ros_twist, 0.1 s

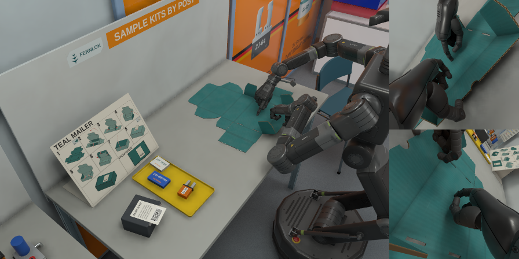R 493 -52 10, 15 3 -99, 5 100 4, 0, tips 33 78 94, 26 111 121, 5 40 64, -10 38 59, -22 37 55. L 360 43 36, 13 8 -99, -96 24 -11, 33, tips 17 -13 109, 16 -78 108, 6 -44 74, -10 -40 66, -21 -39 60. Base. Camera -63 1311 1125, 45 -60 -66, -81 -58 -2

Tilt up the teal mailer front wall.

right_twist: {linear: {x: 0.000, y: 0.000, z: 0.000}, angular: {x: 0.00, y: 0.00, z: 0.00}}
right_gripper: {position: 0.000}
right_thumb: {thumb_x: 0.000, thumb_y: 0.000, thumb_z: 0.000}
right_index: {index_x: 0.000, index_y: 0.000, index_z: 0.000}
right_middle: {middle_x: 0.000, middle_y: 0.000, middle_z: 0.000}
right_ring: {ring_x: 0.000, ring_y: 0.000, ring_z: 0.000}
right_little: {little_x: 0.000, little_y: 0.000, little_z: 0.000}
left_twist: {linear: {x: 0.087, y: 0.001, z: 0.078}, angular: {x: 0.00, y: 0.00, z: 0.00}}
left_gripper: {position: 0.024}
left_thumb: {thumb_x: -0.009, thumb_y: -0.007, thumb_z: -0.013}
left_index: {index_x: 0.000, index_y: 0.000, index_z: 0.000}
left_middle: {middle_x: 0.000, middle_y: 0.000, middle_z: 0.000}
left_ring: {ring_x: 0.000, ring_y: 0.000, ring_z: 0.000}
left_little: {little_x: 0.000, little_y: 0.000, little_z: 0.000}
cmd_vel: {linear: {x: 0.000, y: 0.000}, angular: {z: 0.00}}
